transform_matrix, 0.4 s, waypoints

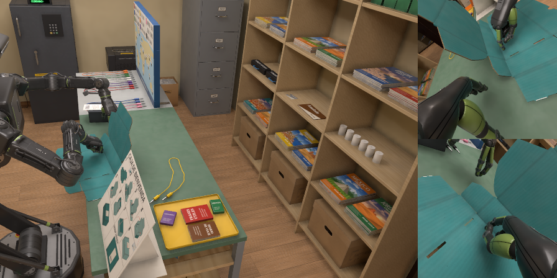R 394 13 867, -1 0 -100, 93 37 -1, 0, tips 33 78 95, 27 95 125, 6 40 64, -10 37 59, -22 37 54. L 492 249 914, -6 13 -99, -34 93 14, 96, tips 15 12 123, 21 -101 126, 4 -106 125, -12 -107 122, -28 -103 103. Base. Camera 380 -1535 1899, 33 79 -52, 94 -34 7
right matrix: -0.373 0.928 -0.014 0.394 0.928 0.373 0.001 0.013 0.006 -0.013 -1.000 0.867; gripper: 0.000; thumb: 0.033 0.078 0.095; index: 0.027 0.095 0.125; middle: 0.006 0.040 0.064; ring: -0.010 0.037 0.059; little: -0.022 0.037 0.054
left matrix: -0.937 -0.345 -0.060 0.492 -0.350 0.928 0.130 0.249 0.011 0.143 -0.990 0.914; gripper: 0.096; thumb: 0.015 0.012 0.123; index: 0.021 -0.101 0.126; middle: 0.004 -0.106 0.125; ring: -0.012 -0.107 0.122; little: -0.028 -0.103 0.103
base: 0.000 0.000 0.000

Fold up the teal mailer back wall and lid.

right matrix: -0.304 0.953 0.002 0.410 0.953 0.304 -0.003 0.021 -0.004 0.001 -1.000 0.856; gripper: 0.001; index: 0.028 0.114 0.120
left matrix: -0.948 -0.312 -0.057 0.513 -0.317 0.939 0.131 0.252 0.013 0.142 -0.990 0.913; index: 0.021 -0.105 0.125; middle: 0.004 -0.107 0.125; little: -0.028 -0.104 0.102
